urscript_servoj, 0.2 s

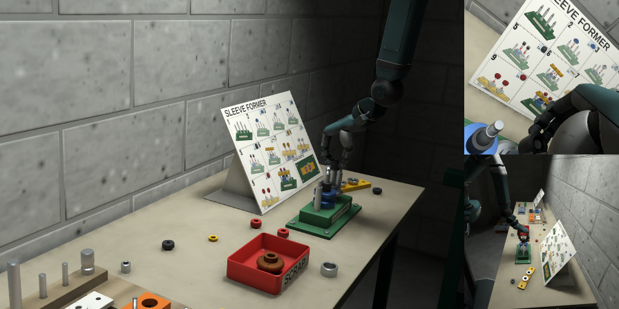R joints 25 39 136 -31 0, 452 -169 151, 0 0 -100, 90 -43 0, 19, tips 16 26 124, 24 61 125, 6 60 126. Torso joints 843. Base. Camera 268 1162 555, 32 -90 -29, -93 -35 6
servoj([0.4428, 0.6728, 2.3678, -0.5424, 0.0015])
rq_move(203)
set_thumb([0.016, 0.026, 0.124])
set_index([0.024, 0.061, 0.125])
set_middle([0.006, 0.060, 0.126])
set_torso([0.843])
set_base([0.000, 0.000, 0.0000])

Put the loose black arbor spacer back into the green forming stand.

servoj([0.4422, 0.7486, 2.3424, -0.5935, 0.0019])
rq_move(243)
set_thumb([0.016, 0.043, 0.120])
set_index([0.022, 0.053, 0.122])
set_middle([0.005, 0.051, 0.122])
set_base([0.000, 0.000, 0.0001])
